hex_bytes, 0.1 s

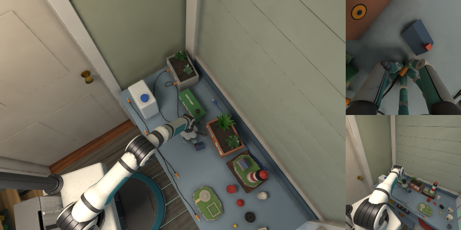R 55 1455 339, 10 99 -13, -95 6 -30, 18, tips 0 -15 147, 19 -6 148, 10 13 147, -12 17 147, -19 -6 148. Base. Camera 1474, -4 95 32, 100 4 0

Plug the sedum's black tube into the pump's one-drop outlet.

800800800800800800EB58008128007F48028037F67F3801800800800800800800800800800
